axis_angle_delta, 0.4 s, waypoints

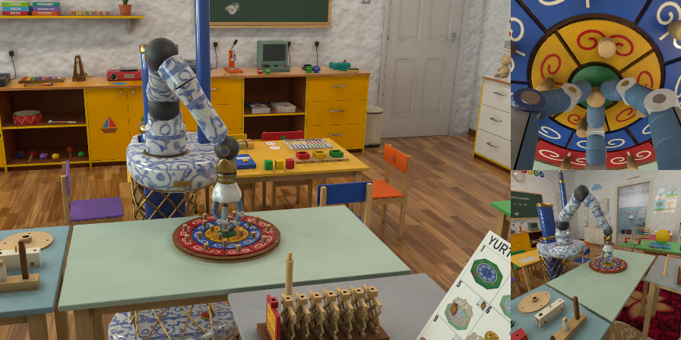R 408 152 784, -1 0 -100, 74 68 -1, 12, tips 0 -13 146, 12 7 145, -13 8 146. Base. Camera 1974 -113 1480, -93 21 -31, 21 98 1

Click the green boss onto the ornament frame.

position: 0.0 0.0 0.1; gripper: 2.0; thumb: 0.0 -0.4 0.1; index: 0.4 0.2 0.1; middle: -0.4 0.2 0.1
base: 0.0 0.0 0.0
